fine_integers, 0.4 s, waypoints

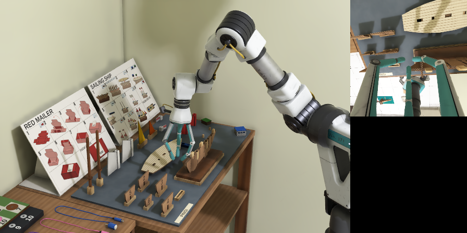R 306 -569 123, 9 2 -100, -99 8 -9, 24, tips 0 -18 199, 16 10 200, -16 10 200. Base. Camera 1321 961 1118, -50 -76 -41, -84 54 1
30561,-56891,12319,-20756,22471,-655,2415,0,-1821,19940,1616,968,19977,-1564,963,19980,0,0,0

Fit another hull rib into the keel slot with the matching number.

34037,-57964,12275,-14216,27326,-496,2408,0,-1762,19996,1628,991,20008,-1582,1012,20013,8,-23,1
